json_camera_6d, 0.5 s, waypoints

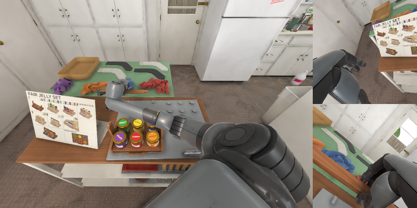R -212 -82 769, 0 41 91, -3 -91 41, 16, tips 17 30 123, 25 63 124, 6 63 124, -13 42 56. L -554 185 163, 0 69 72, 57 59 -57, 96, tips 17 13 122, 29 -106 123, 6 -107 125, -18 -107 121. Base. Head -35 46. Camera 691, 0 -69 -72
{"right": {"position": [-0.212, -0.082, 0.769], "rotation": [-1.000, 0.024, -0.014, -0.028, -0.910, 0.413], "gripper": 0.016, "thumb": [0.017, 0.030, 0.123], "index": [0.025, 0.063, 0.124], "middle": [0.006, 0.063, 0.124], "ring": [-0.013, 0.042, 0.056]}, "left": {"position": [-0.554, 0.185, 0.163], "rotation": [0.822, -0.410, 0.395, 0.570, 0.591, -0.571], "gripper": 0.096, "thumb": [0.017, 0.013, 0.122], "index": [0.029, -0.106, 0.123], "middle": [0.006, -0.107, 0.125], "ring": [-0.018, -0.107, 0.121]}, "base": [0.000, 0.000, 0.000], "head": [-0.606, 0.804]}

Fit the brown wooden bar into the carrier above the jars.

{"right": {"position": [-0.229, -0.071, 0.757], "rotation": [-0.999, 0.030, -0.016, -0.034, -0.927, 0.375], "gripper": 0.002, "thumb": [0.020, 0.056, 0.113], "index": [0.024, 0.050, 0.120], "middle": [0.006, 0.051, 0.119], "ring": [-0.013, 0.042, 0.056]}, "left": {"position": [-0.554, 0.185, 0.163], "rotation": [0.822, -0.410, 0.395, 0.570, 0.592, -0.570], "gripper": 0.096, "thumb": [0.017, 0.013, 0.122], "index": [0.029, -0.106, 0.123], "middle": [0.006, -0.107, 0.125], "ring": [-0.018, -0.107, 0.121]}, "base": [0.000, 0.000, 0.000], "head": [-0.605, 0.803]}
